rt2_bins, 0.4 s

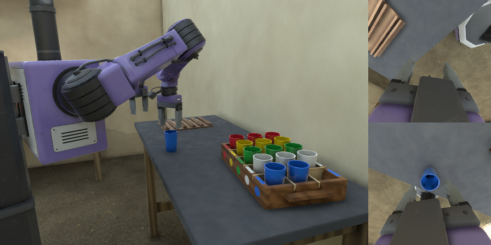R 480 27 119, 0 0 -100, 26 -97 0, 75. L 512 333 129, 0 0 -100, -96 -26 0, 74. Base. Camera -138 -830 384, 61 75 -24, 77 -63 -3

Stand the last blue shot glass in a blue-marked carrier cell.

0 128 128 99 128 128 128 51 128 128 128 128 128 128 53 128 128 128
